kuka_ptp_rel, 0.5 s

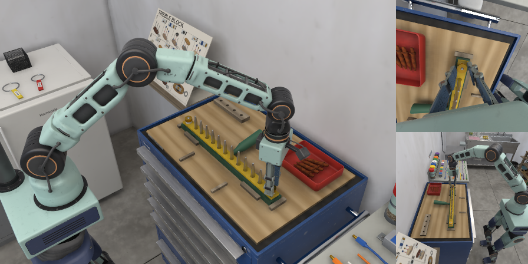R joints 27 45 -11 72 9 63 26, 533 -335 76, 0 0 -100, -90 -43 0, 34. Torso joints 439. Base. Camera -55 -866 905, 43 65 -63, 81 -58 -6

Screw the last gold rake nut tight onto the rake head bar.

PTP_REL {A1 0.05, A2 0.28, A3 0.03, A4 0.06, A5 0.04, A6 -0.32, A7 -0.06}
GRIP(0.0)
